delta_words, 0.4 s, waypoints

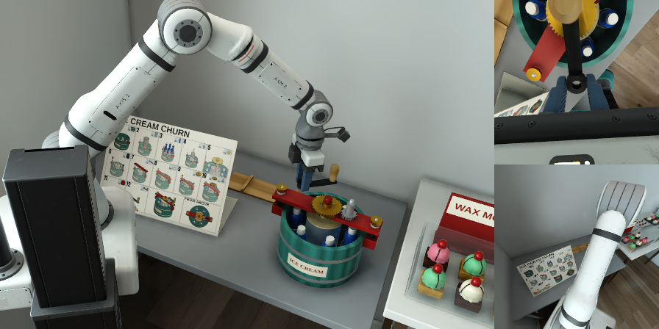R 194 815 1037, 0 100 0, 26 0 -97, 27. Base. Camera 1852, 4 59 80, 100 -6 0

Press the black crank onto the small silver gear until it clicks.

R right 93 up 15 near 6 cw 26 close 27 B500500500
